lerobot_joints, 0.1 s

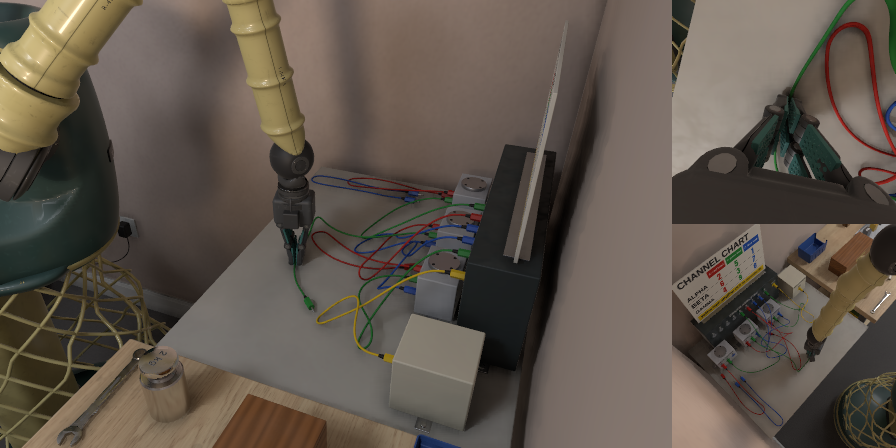R joints 141 -1 4 129 -10 -11 124, 557 -191 19, 0 0 -100, 94 -35 0, 3. Torso joints 637. Base. Camera 401 -1113 709, 21 81 -55, 97 -26 0
{"j1.pos": 140.7, "j2.pos": -0.7, "j3.pos": 3.7, "j4.pos": 129.4, "j5.pos": -9.8, "j6.pos": -11.4, "j7.pos": 123.7, "grip.pos": 3, "t1.pos": 636.8, "forward.pos": 0.0, "left.pos": 0.0, "turn_left.pos": 0.0}

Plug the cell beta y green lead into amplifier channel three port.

{"j1.pos": 140.7, "j2.pos": -0.6, "j3.pos": 3.7, "j4.pos": 129.4, "j5.pos": -9.8, "j6.pos": -11.4, "j7.pos": 123.6, "grip.pos": 17, "t1.pos": 636.9, "forward.pos": 0.2, "left.pos": 0.0, "turn_left.pos": 0.0}
